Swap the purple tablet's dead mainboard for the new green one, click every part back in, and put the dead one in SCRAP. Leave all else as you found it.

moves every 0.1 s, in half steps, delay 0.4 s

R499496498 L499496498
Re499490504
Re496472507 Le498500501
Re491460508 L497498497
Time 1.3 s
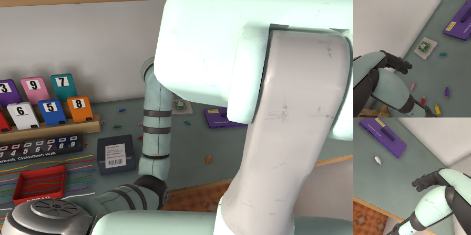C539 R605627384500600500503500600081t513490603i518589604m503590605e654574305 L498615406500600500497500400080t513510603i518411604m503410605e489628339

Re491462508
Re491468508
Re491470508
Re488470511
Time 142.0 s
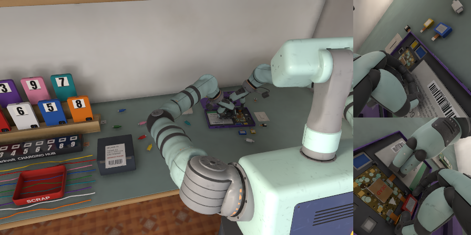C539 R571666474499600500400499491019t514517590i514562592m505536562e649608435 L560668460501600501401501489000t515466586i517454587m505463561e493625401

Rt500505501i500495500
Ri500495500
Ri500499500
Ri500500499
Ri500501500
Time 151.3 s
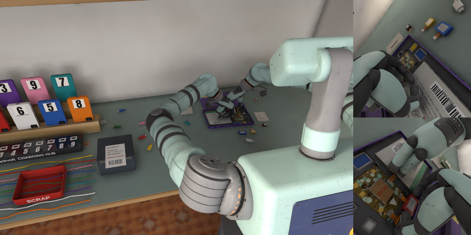C539 R568666475500600501401500484018t514518590i514561591m505536563e647611436 L559667460501600501401501489000t515470589i516452590m506463561e493625401

Rt500502500
Rt500503500
hold
Rt500500499i500498500
Rt500502499i500495499m500500498
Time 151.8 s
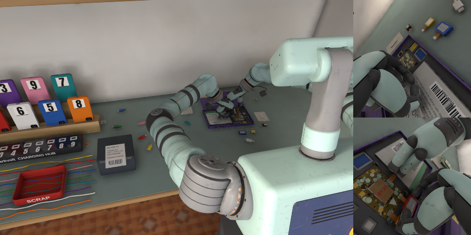C539 R568666475500600501401500484015t514521591i514560592m505536563e647611436 L559667460501600501401501489000t515470589i516452590m506463561e493625401

Rm500500497
hold
Rm500500498
Rm500500498
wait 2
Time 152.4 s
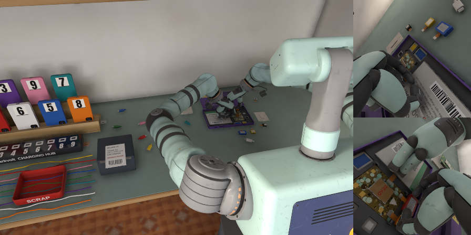C539 R568666475500600500401500484014t514521590i514559592m505537559e647611436 L559667460501600501401501489000t515470589i516452590m506463561e493625401

R501494498
R501488498
R504478499t501504499i501496499
R513472504500502500500t501505498i501495498
R538478511
R567490519500504500500t500507498i501494498m500500499
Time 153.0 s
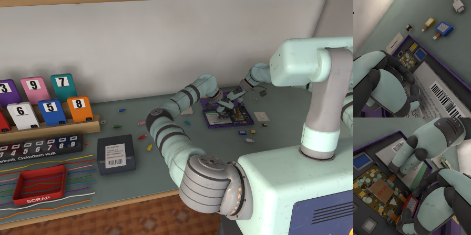C539 R568666475500600500401500484014t514521590i514559592m505537558e647611436 L559667460501600501401501489000t515470589i516452590m506463561e493625401

R586496527500504500500
R591500530498504499500t500508498i501492497m500500498e539500488
R582506526498504499500
R563512518500504500500t501509497i501491497m500501498
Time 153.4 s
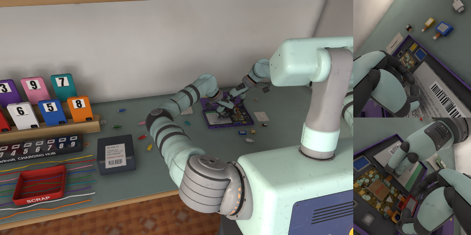C539 R574662477500600501401500485014t515521590i514559592m505537558e653609434 L559667460501600501401501489000t515470589i516452590m506463561e493625401

R535520510
R512526503t501511496i502490496
R500520500501500498500
R499508498t501512495i502488495m500500499
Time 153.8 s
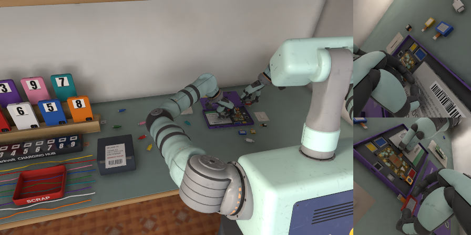C539 R592663483500600500401500489014t514521591i514559592m505537556e661610432 L559667460501600501401501489000t515470589i516452590m506463561e492625401

R499502498
Rt501514495m500500498
hold
hold
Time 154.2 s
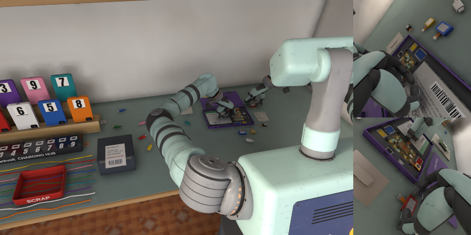C539 R595667484500600500401500489014t514521591i514559592m505538555e661612432 L559667460501600501401501489000t515470589i516452590m506463561e493625401

Rt500507498i501493498 L495508496499494502500
R499498498t500500499i500499500m500500501 L491512495498490501500
R499496498t500499500i500501500 L491520495498492501500
R499494498 L493526496499496502500
R498482499 L493526496t501501501i500501502
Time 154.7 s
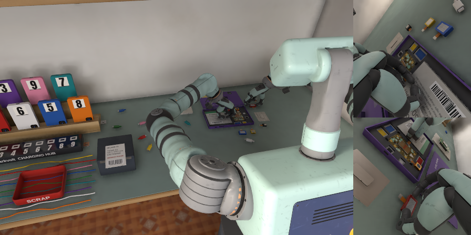C539 R595667484500600500401500489014t514521591i514559591m505538553e661612432 L559667460501600501401501489000t515470589i516452590m506463561e492625401

R492472498i500499500m500499503 Lt501499501i500503502m500500499
R468476489500498500500i500499500m500499506 Lt501496500i500505501m500500497
R443482482500496500500m500499506 Lt502493498i501508499
R424490474498494499500m500500505e459494513 Lm500500497
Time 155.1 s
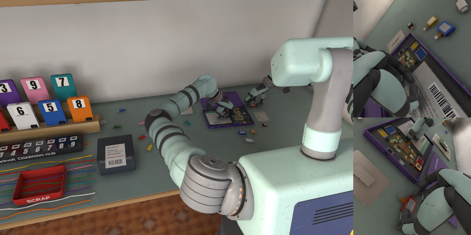C539 R596667484500600500401500489016t514520591i514560592m505538554e661612432 L559667460501600500401501484000t514469588i516450588m506463561e491625401

R417496470500494500500e452494515 L490524497t501497499i501505500m500500497
R434504475500496500500 Lt500501502i500501503
R459508484500496500500m500500501 Lt500503503i499500504m500500498
R481508493 Lt500504503i499499504m500500498
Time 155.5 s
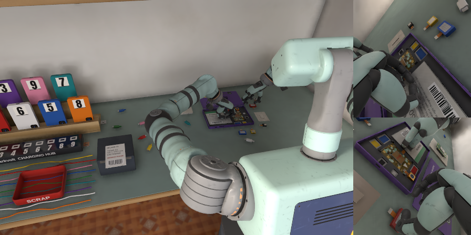C539 R585662480500600500401500487015t514520591i514559592m505536560e656610434 L559668460501600500401501483000t515464586i516454586m506463558e491625401

R494502498 Lt500505503i499498504m500499499
Lt500506504
Li499497505m500500502
Lm500501503
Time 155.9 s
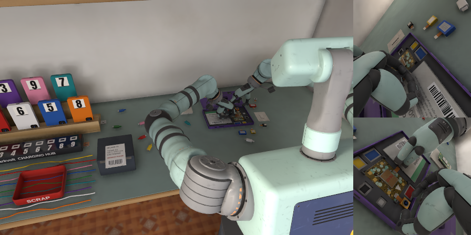C539 R575664477500600500401500484015t514520591i514559592m505536562e651610435 L559668460501600500401501483000t515464586i516454587m506463555e491625401

Lt500506504i499496505m500501504
R496498501
Lm500500502
Lm500500502
Lt500506504
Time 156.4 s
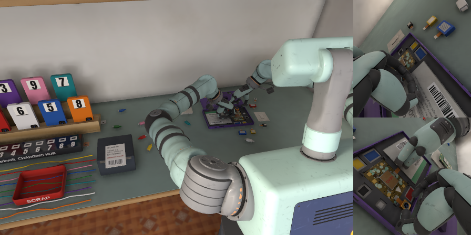C539 R575664477500600500401500484015t514520591i514559592m505536562e651610435 L559668460501600500401501484000t515465586i516454587m506463557e491625401

hold
Lm500500501
R498504501t500505499i500495500
R498514501
R498518499
R498512499i500498500
R498504499t500499500
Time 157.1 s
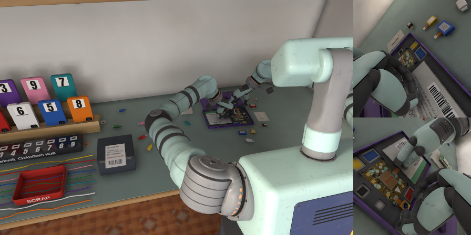C539 R575664477500600500401500484015t514520591i514559592m505536562e650610435 L559668460501600500401501484000t515465586i516453587m506464560e491625401

R498502499t500500499i501496498m500500499
Rt501505498i502492497m500500498
Rt501510496i502488495m500500497
Rt501510496m500500497
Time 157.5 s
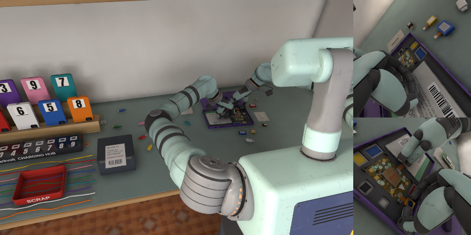C539 R575667477500600500401500484008t514525590i515554592m505536562e650612435 L559668460501600500401501484000t515465586i516454587m506464560e491625401

Rt502514493i503486492m500500497
Rt503521488i505480486m500500497
Rt503522487i505479485
Rt503523485i505477483m500500497
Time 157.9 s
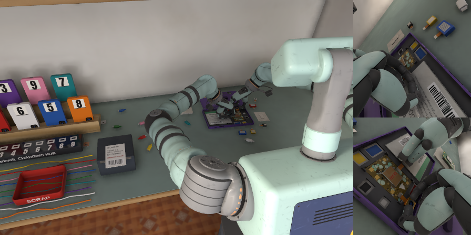C539 R575667477500600500401500484004t515526589i515550591m505536560e650612435 L559668460501600500401501484000t515465586i516453587m506464560e491625401

hold
Rt503524484m500500498
hold
Ri505477482m500501498
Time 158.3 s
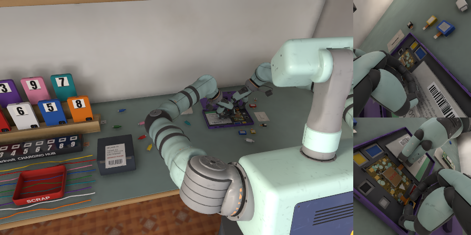C539 R575667477500600500401500484004t514527590i515550591m505536557e650612435 L559668460501600500401501484000t515465586i516453587m506464560e491625401

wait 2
R500498500
R500492500
R498490499
R498488499
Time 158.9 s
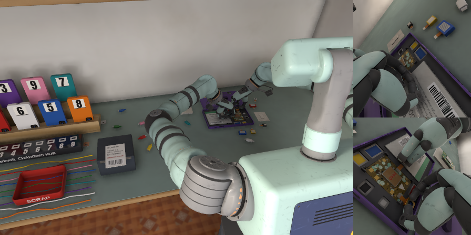C539 R575667477500600500401500484004t514528591i515550592m505537553e650612435 L559668460501600500401501484000t515465586i516453587m506464560e491625401

R498486499
R498490499
hold
hold
hold
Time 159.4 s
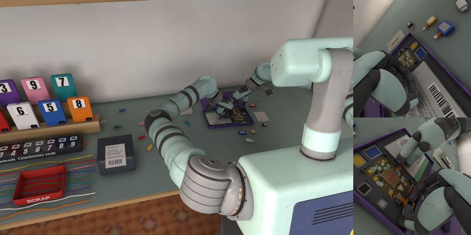C539 R575665477500600500401500484004t514528591i515550592m505537553e650611435 L559668460501600500401501484000t515465586i516454587m506464560e491625401

R498494499t503521485i505479483
R500490500t503519487i505480485
R510486503500502500500t502518488i504481486
R524484505t502517489i504482487
R552490509500502500500i504483488
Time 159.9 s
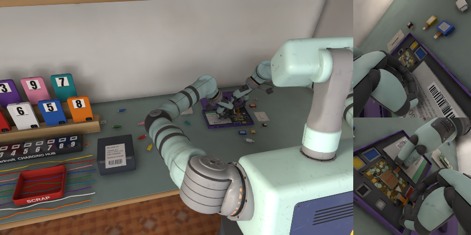C539 R575665477500600500401500484004t514528591i515550592m505537553e651611435 L559668460501600500401501484000t515465586i516454587m506464560e491625401

R575496513500504500500t501516489
R593498516498506499500t501516490e556496481
R598500515498506499500i504484489e551494481
R585506514t501516490
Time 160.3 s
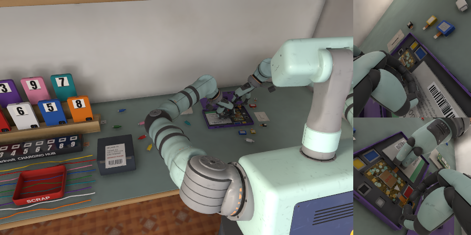C539 R579662478500600500401500485004t515527591i515550592m505537553e655609434 L559668460501600500401501484000t515465586i516454587m506464560e491625401

R568514511500504500500
R538522507
R512528503499500498500
R498522501
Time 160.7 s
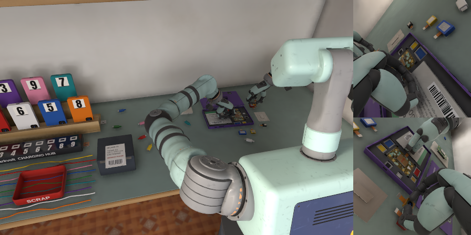C539 R599662481499600500401499489004t515527591i515550592m505537553e667609430 L559668460501600500401501484000t515465586i516454587m506464560e491625401

R496510499
R498502499
hold
Rt501515491
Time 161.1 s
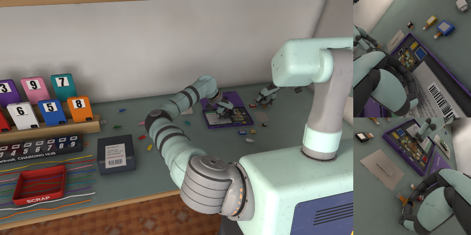C539 R607667482500600500401500490004t515527591i515550592m505537553e669612429 L559668460501600500401501484000t515465586i516454587m506464560e491625401

hold
Rt501512493i503488492 Lm500500501
Rt500504498i501496498 L492514498t500507504i499495505
R498498499t500499500i500501500 L492506498t499509504i498493505m500500501
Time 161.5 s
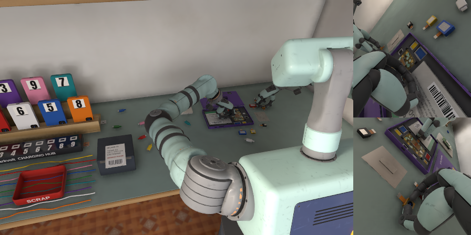C539 R607668482500600500401500490004t515527591i515550592m505537553e669612429 L559668460501600500401501484000t515465586i516454587m506464560e491625401

R498494499t500499500i500502500 L494500498t499509504m500500501
Rt500498500i500503500 L496494499t499508503i498493504
Rt500497500i499504500m500500501 L497490497500498500500t500507503i499493504
Rt499492500i499508500m500499505 L499484496500494500500t500505502
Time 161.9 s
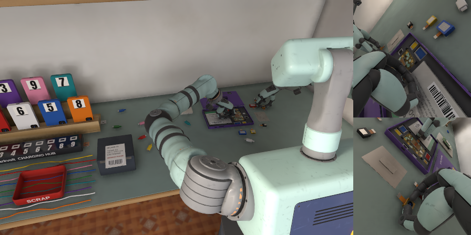C539 R607668483500600499401500490004t515527591i515550592m505537553e669612429 L558667460501600500401501484000t515467587i516453588m506464561e491625401

R499496496t498489501i498512500m500498506 L499486496500484500500t500501500
Rm500499506 L497494497500476500500i500501499
Rt499495500m500500505 L494498498500470500500
L494498498500466500500t500499500
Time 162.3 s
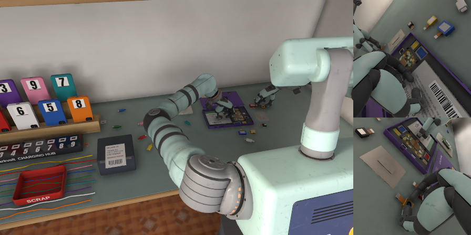C539 R606668483500600499401500490009t515524591i515553592m505537553e670611428 L557666460500600500402500482008t514476591i515445592m506464562e490623400

Rt500500499m500501502 L494498498500464500500
L494498498500464500500
L496498499500464500500
R499496498 L496498499502464501500
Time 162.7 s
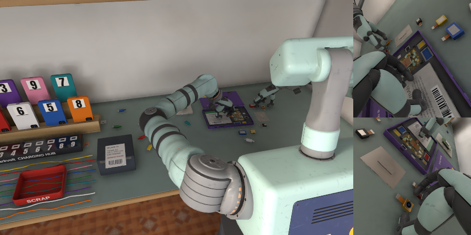C539 R606667483500600500401500490023t513514591i513564592m505536561e670611428 L557665460500600500407500464009t514476590i515445592m506464562e486622399

R499486498 L494500498502464501500
R497476495 L494498498500464500500
R481476488501504498500 L494496498500464500500e499484502
R460480478501508496500 L494498498500464500500
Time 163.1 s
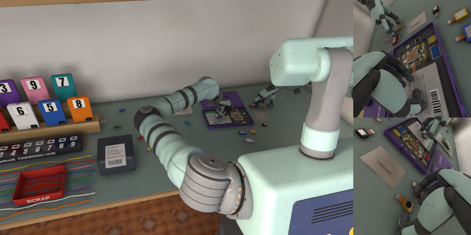C539 R606667483500600499401500490023t513515591i513565592m505537562e670611428 L556665460500600500420500440008t514475591i515446592m506464562e483619397

R438486470500510494500e478482510 L496498499501464498500
R419494462500512492500e466480515 L496498499500464500500
R410498460500514492500e458482517 L495498496500464500500
R412496460500516492500 L494498498500464500500
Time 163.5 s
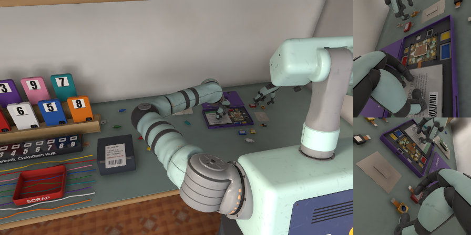C539 R604663481501600500400501492023t513515591i513565592m505537562e670608429 L555665461500600500439500420008t514475591i515446592m506464562e482615397

R418496460500514492500 L496498499500464500500
R427500464500512494500 L496498499500464500500
R449504475501508496500 L494498498500464500500
R471510483501504498500 L494498498500464500500
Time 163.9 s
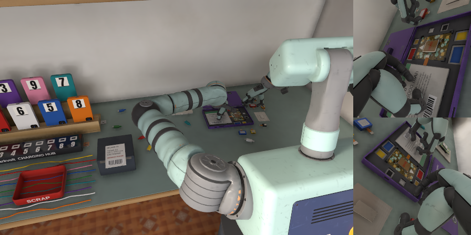C539 R586663474507600499400507502023t513515591i513565592m505537562e662603432 L554665461500600500463500407008t514475591i515446592m506464562e483614398

R488508490500502500500 L499496498500464500500
L499496498500464500500
L496498499500464500500
R501496498 L496498499500468500500
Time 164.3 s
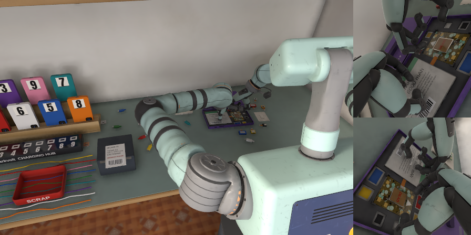C539 R573663468512599499401512509023t513515590i513565592m505537562e654601434 L553665461500600500490500401008t514475591i515446592m506464562e486613400

L496496499501474502500
L497498497499482502500
L499496498500490500500
hold
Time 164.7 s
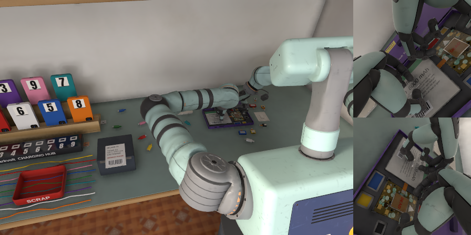C539 R572664467512599499401512510023t513515591i513565592m505537562e654602434 L552665461501600500517500401008t514475591i515446592m506464562e491611402

hold
hold
hold
hold
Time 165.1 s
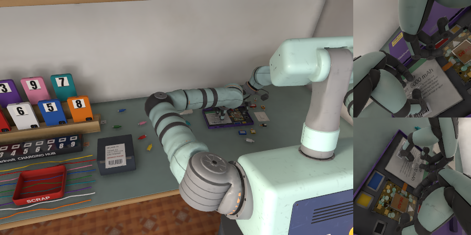C539 R572664467512599499401512510023t513515591i513565592m505537562e654602434 L552665461500600500528500404008t514475591i515446592m506464562e493610403

R501496496 L501498496
hold
L501498498
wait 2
R499502498 L497496497
R499506496 L496496499
R499506496 L498500499
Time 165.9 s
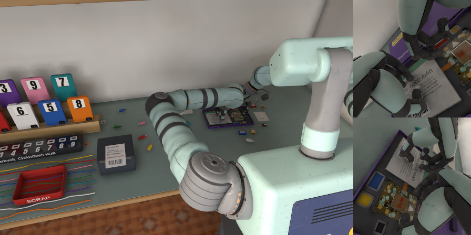C539 R573664467512599499401512510023t513515591i513565592m505537562e654601434 L552665461500600500528500404008t514475591i515446592m506464562e493610403

R501506498 L499504498
R501508498 L499506498
R499508498 L499504498
R501510498
R501514496 L501500498
